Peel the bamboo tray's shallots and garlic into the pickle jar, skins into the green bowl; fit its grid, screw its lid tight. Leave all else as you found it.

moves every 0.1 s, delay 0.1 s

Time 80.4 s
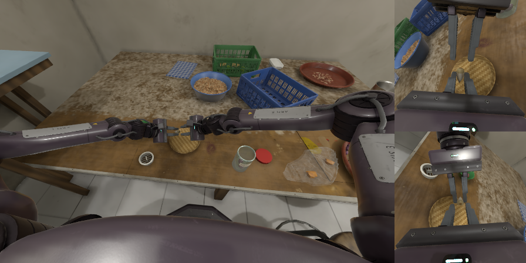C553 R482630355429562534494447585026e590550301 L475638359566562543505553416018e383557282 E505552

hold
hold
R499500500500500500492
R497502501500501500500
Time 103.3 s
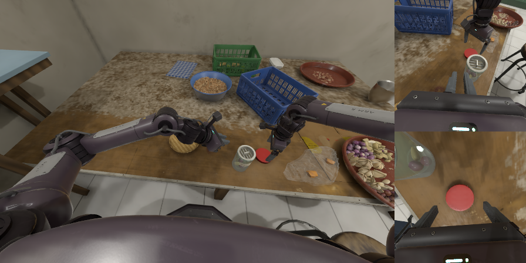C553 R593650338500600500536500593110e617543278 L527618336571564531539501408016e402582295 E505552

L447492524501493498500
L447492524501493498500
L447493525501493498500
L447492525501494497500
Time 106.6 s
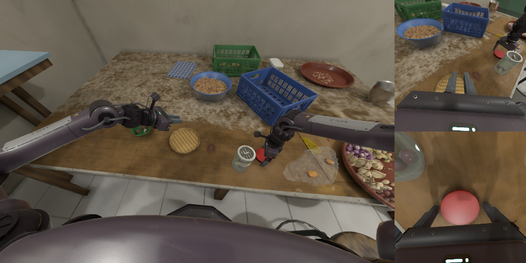C553 R592666338500600500536500593110e614551283 L481612357567558547557500418016e380568273 E505552

R500499500500500500460 L509503493501501499540
R500499500500500500460 L519508485502502497540
R500499499500500500460 L530513477502503496540
L538516471503504495540
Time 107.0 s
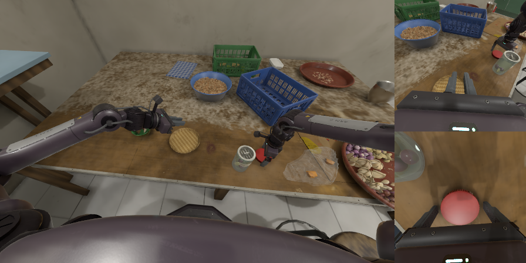C553 R592666338500600500536500593110e614551283 L485614354569556546556500417016e380569273 E505552

L542518469503505495540
R500499500500500500460 L542519469503505494540
R500500500500500500490 L542518469503504494540
R500500499500500500490 L542518468503504494540
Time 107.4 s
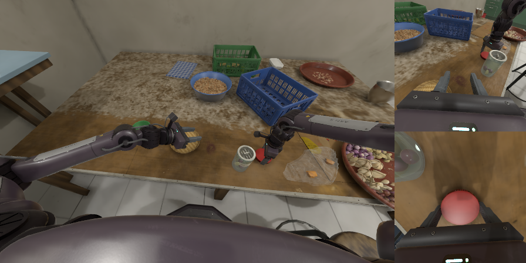C553 R592666338500600500536500593087e614551283 L503622341576548543550499413056e384579275 E505552

R500500499500500500490 L541518468503505494540
R500498499 L541519469503505495500
R500493499 L540520471503505495500
R500485500 L538520473503505494500
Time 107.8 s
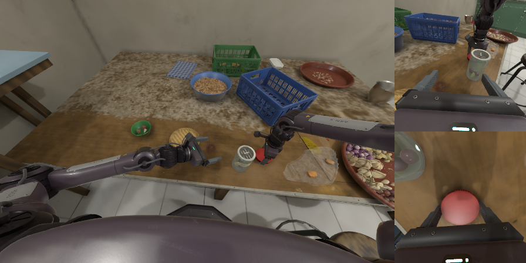C553 R592665338500600500536500593087e614551283 L522630328583539540544499410110e393592276 E505552

R499476500 L533523480503505494500
R499469499500499500500 L528526488503505495500
R497462497500493500500 L519524495502504496500
R495456496500487500500 L511518499501502497500
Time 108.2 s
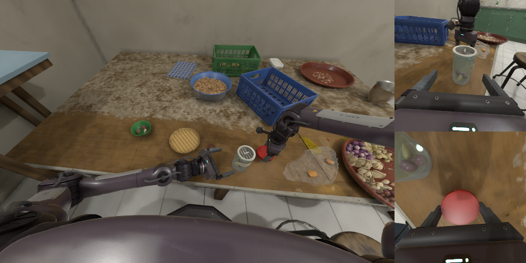C553 R592656338500600500535500594087e616547280 L537641319589531535536500407110e404603275 E505552

R492452494500482500500 L504509500501501498500
R491451493499479500500
R490454492499478500500 L500499500
R488459491500479500500 L500499500
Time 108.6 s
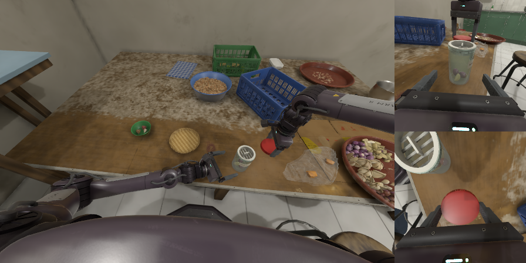C553 R589636336500600500510500600087e619537274 L540646319590527533534500406110e408606275 E505552

R482464486500479500500
R475471481499478500500e498485496
R468487476499478499500e497489500
R464502473500479500500e496497504
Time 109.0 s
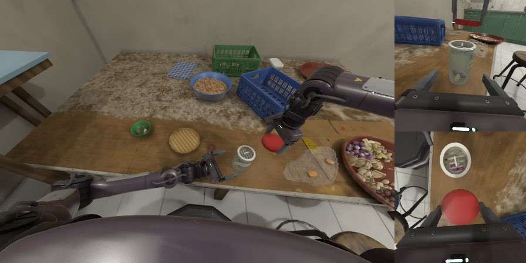C553 R581620330500600500476500597087e620531270 L540646319590527533534500406110e408606276 E505552

R470510478500483500500e498502505
R479511485500488500500e496502507
R489507491e497501505
R496501497500499501500
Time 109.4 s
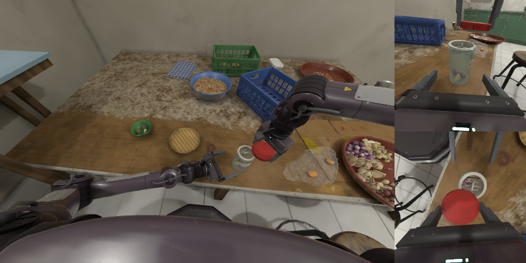C553 R569623321500600500452500588087e619530272 L541646319590527533534500406110e408606276 E505552

hold
R500499500500500500500
hold
hold
